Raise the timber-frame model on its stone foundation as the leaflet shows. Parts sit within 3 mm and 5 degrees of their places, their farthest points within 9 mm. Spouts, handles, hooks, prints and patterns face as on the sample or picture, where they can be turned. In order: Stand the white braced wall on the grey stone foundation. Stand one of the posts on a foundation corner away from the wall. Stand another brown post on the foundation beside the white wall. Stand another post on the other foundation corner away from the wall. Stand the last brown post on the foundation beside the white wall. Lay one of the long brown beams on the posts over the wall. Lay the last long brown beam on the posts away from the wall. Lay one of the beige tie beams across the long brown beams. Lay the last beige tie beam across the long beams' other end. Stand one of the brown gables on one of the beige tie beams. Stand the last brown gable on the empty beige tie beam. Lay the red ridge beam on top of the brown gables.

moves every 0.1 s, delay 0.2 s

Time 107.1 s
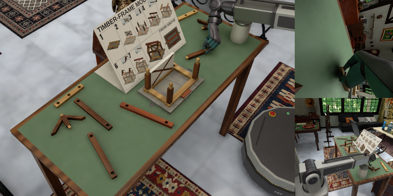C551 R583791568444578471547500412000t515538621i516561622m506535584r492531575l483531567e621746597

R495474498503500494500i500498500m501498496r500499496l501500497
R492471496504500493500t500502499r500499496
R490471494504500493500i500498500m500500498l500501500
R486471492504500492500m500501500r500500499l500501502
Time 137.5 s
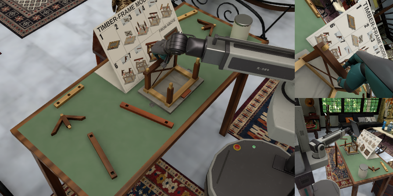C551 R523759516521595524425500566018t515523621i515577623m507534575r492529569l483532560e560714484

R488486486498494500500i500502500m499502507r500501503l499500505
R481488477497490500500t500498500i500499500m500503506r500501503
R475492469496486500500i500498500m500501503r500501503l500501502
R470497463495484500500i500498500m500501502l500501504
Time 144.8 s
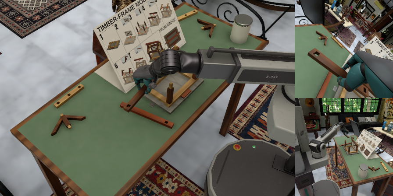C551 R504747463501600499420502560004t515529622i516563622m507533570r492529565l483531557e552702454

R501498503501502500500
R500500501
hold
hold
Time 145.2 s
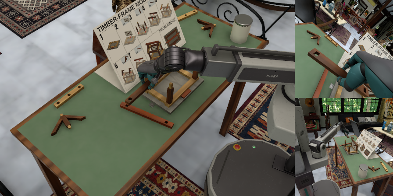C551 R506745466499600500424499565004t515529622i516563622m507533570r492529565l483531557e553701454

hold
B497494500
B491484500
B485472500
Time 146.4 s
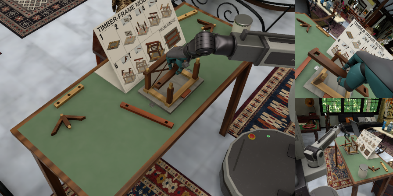C551 R538745487499600501424499565004t515529622i516563622m507533570r492529565l483531557e586701477

R498503519498500500500 B488477500
hold
hold
hold
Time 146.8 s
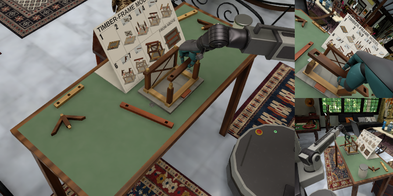C551 R548745496499600500424500565004t515529622i516563622m507533570r492529565l483531557e595701488

hold
hold
hold
hold
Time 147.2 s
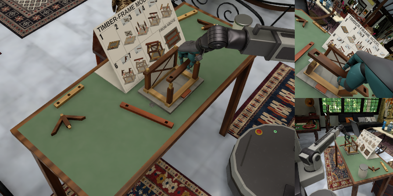C551 R547745495499600500424499565004t515529622i516563622m507533570r492529565l483531557e595701488

hold
R500503503
R501506504
R501508503
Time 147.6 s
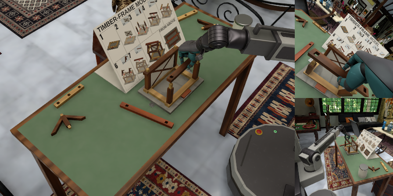C551 R547745495499600500424499565004t515529622i516563622m507533570r492529565l483531557e595701488

R500509502
R499507502
R499505502
hold
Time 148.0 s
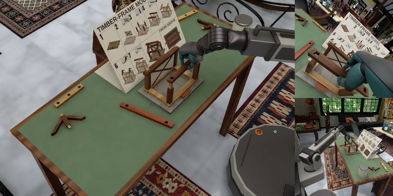C551 R547748496499600500424499565004t515529622i516563622m507533570r492529565l483531557e596704488

hold
hold
hold
R499502502
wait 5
R500502503
hold
hold
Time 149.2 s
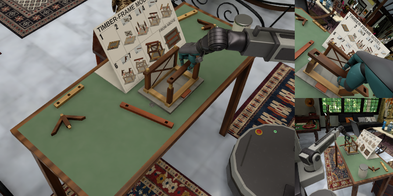C551 R548749496499600500424499565004t515529622i516563622m507533570r492529565l483531557e596704488

R499502502
hold
R499502502
R499504502
R499507501499501499500
R499508501498501499500
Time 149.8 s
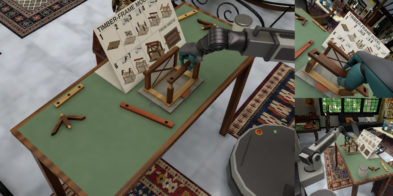C551 R548749496499600500424500565004t515529622i516563622m507533570r492529565l483531557e596705489

R498507502
R499507502499500499500
R499507502
R499507502
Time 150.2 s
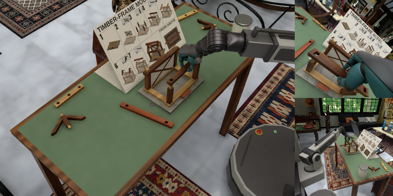C551 R547752496500600498424502565004t515529622i516563622m507533570r492529565l483531557e595706489

R499506502
R499505502
hold
hold
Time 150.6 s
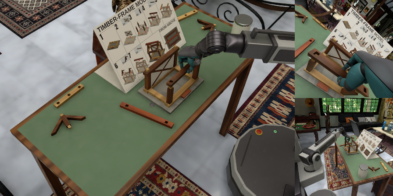C551 R547754496501600498424502565004t515529622i516563622m507533570r492529565l483531557e595708489

hold
R500504501t501520493i502486497m500500501
R500507501t504533484i505472490m500500503r499501500l500500502
R499509501t507545472i509457478m500500502r499501499
R499510502t507545471i509456476l501500501
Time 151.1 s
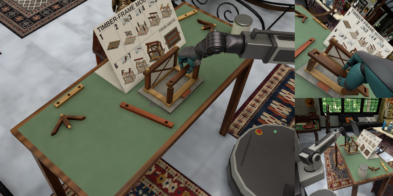C551 R547755496501600498424502565002t515531622i516563622m507533572r492529565l483531557e595709489

R499508502t507545471i509455475m500500499r500500498l501500500
R499506502m500500498
Rt506541474i509455476
hold
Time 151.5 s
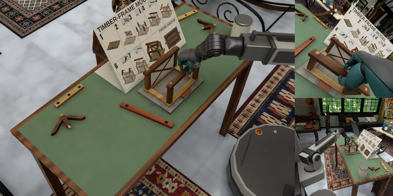C551 R548757496501600498424502566001t515533621i516565623m507533571r492529565l483531557e595711489

Rt507542473i510453474r500500498
R499503502
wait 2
R500505501499500502500
R501507500499500504500
R501510500499500504500
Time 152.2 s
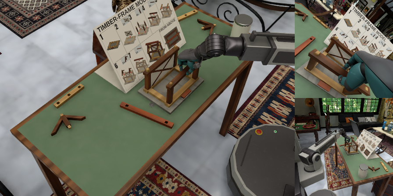C551 R548758496500600498425501566000t514533621i515565623m507533570r492529564l483531557e596711489

R500512500499500503500
R499512500499500502500t508541474i511451473
R499510500
hold
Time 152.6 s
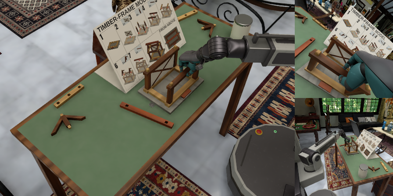C551 R548760496494600497425498566000t514534620i515566623m507533570r492529564l483531557e598714489

hold
R498508501
R499506501
R499505501
R499503501
hold
